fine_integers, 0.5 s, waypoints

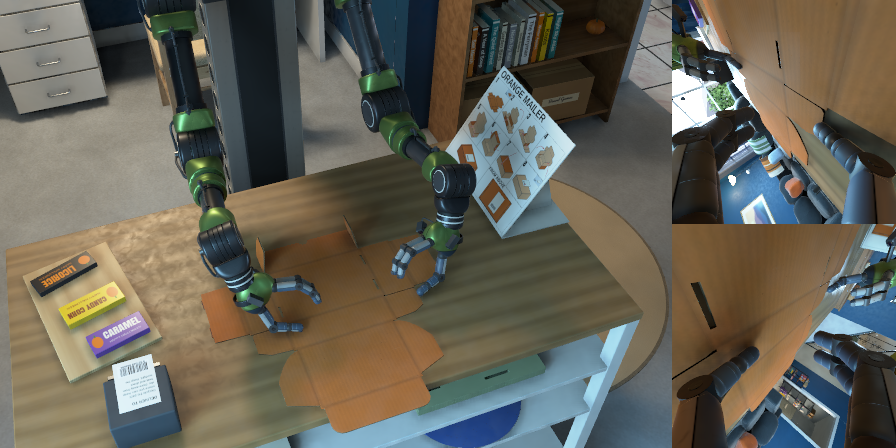R 764 -125 43, 35 79 -51, -22 59 77, 60, tips 0 -36 145, 12 41 147, -12 41 147. L 759 121 46, 37 -78 -51, 19 60 -78, 65, tips 0 42 145, 12 -41 147, -12 -41 147. Base. Camera 1704 -361 1241, -68 23 -70, 33 94 -2
76389,-12453,4343,-527,24091,12500,5956,0,-3612,14473,1151,4053,14667,-1151,4053,14667,75913,12097,4572,55,24109,-12451,6546,0,4198,14521,1152,-4058,14663,-1152,-4057,14682,0,0,0

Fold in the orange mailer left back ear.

76334,-12203,3725,-625,24248,12701,7461,0,-5122,14579,1151,4138,14690,-1152,4139,14690,76092,11398,6172,43,24107,-12577,6665,0,4227,14554,1152,-4091,14666,-1152,-4090,14684,-33,-55,-4
